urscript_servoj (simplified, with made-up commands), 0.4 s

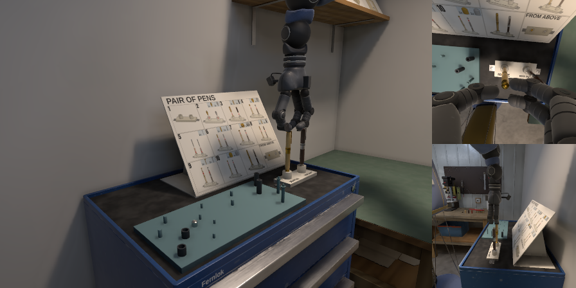R joints 128 51 -134 123 -67 12 -106, 631 -342 162, 0 0 -100, -14 -99 0, 15, tips 0 -19 158, 15 18 161, -15 18 160. Torso joints 820. Base. Camera 304 400 312, 62 -75 -23, -77 -63 -2
servoj([2.2329, 0.8933, -2.3359, 2.1497, -1.1738, 0.2098, -1.8529])
rq_move(230)
set_thumb([0.000, -0.019, 0.158])
set_index([0.015, 0.018, 0.161])
set_middle([-0.015, 0.018, 0.160])
set_torso([0.820])
set_base([0.000, 0.000, 0.0000])

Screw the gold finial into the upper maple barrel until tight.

servoj([2.2646, 0.8802, -2.3858, 2.1442, -1.1458, 0.2183, -2.5926])
